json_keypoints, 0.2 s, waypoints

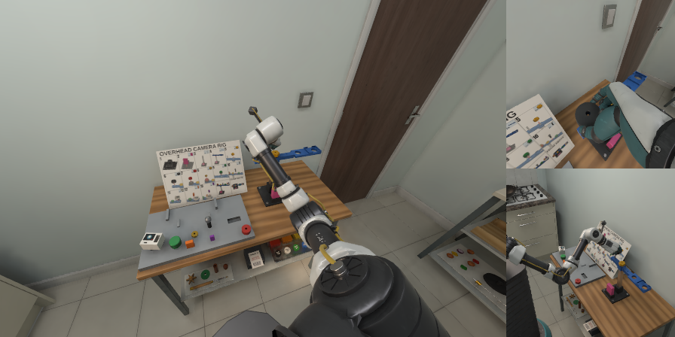R 556 -541 320, 56 5 -83, 10 -100 0, 30, tips 14 16 124, 14 78 125, 6 45 63, -10 43 56, -22 41 51. Base. Head -41 36. Camera 74 -63 710, 59 -53 -61, -66 -75 2
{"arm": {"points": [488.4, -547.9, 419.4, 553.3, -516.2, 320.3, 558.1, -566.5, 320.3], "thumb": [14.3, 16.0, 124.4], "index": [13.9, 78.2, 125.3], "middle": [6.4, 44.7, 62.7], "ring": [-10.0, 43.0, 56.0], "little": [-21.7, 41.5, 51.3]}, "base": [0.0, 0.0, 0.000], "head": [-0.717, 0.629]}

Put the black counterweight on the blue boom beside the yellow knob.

{"arm": {"points": [487.4, -548.4, 416.4, 552.8, -522.9, 317.5, 556.1, -557.8, 316.9], "thumb": [18.1, 52.2, 114.2], "index": [19.3, 42.3, 114.5], "middle": [6.5, 44.7, 62.6], "ring": [-10.1, 43.3, 55.8], "little": [-21.0, 40.6, 51.9]}, "head": [-0.715, 0.629]}
